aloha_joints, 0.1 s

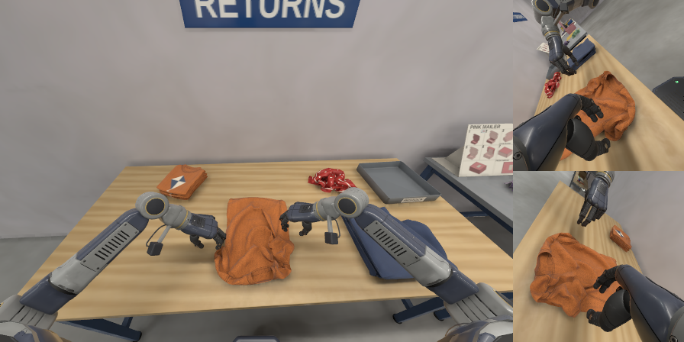R joints 62 56 -85 104 76 -66 -31, 446 -134 954, 4 2 -100, 41 91 4, 39, tips 15 20 124, 24 74 125, 6 74 125, -10 40 66, -21 39 60. L joints 66 56 -87 103 87 -77 -53, 398 158 943, 0 0 -100, -8 100 0, 39, tips 15 -20 124, 24 -74 125, 6 -74 125, -10 -40 66, -22 -39 60. Torso joints 635. Base. Head 0 40. Camera 118 0 1506, 76 0 -65, 0 -100 0
[1.154, 0.982, -1.510, 1.796, 1.511, -1.342, -0.930, 0.41, 0.015, -0.020, 0.124, 0.024, -0.074, 0.125, 0.006, -0.074, 0.125, -0.010, -0.040, 0.066, -0.022, -0.039, 0.060, 1.075, 0.985, -1.489, 1.808, 1.322, -1.156, -0.539, 0.41, 0.015, 0.020, 0.124, 0.024, 0.074, 0.125, 0.006, 0.074, 0.125, -0.010, 0.040, 0.066, -0.021, 0.039, 0.060, 0.635, 0.000, 0.000, 0.000, -0.001, 0.701]

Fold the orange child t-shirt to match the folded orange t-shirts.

[1.154, 0.982, -1.510, 1.795, 1.511, -1.342, -0.931, 0.41, 0.015, -0.020, 0.124, 0.024, -0.074, 0.125, 0.006, -0.074, 0.125, -0.010, -0.040, 0.065, -0.021, -0.039, 0.060, 1.099, 1.020, -1.537, 1.789, 1.353, -1.138, -0.536, 0.40, 0.015, 0.020, 0.124, 0.024, 0.074, 0.125, 0.006, 0.074, 0.125, -0.010, 0.040, 0.066, -0.021, 0.039, 0.060, 0.635, 0.000, 0.000, 0.000, -0.001, 0.701]
